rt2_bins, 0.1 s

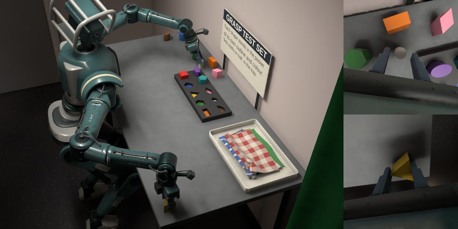R 170 -665 38, 0 1 -100, 7 -100 -1, 41. L 641 154 58, 36 -17 -92, -41 -91 1, 45. Base. Camera -117 -1516 1247, 25 71 -66, 94 -33 0

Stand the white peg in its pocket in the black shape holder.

0 128 128 128 128 128 128 183 129 127 124 128 128 128 150 128 128 128
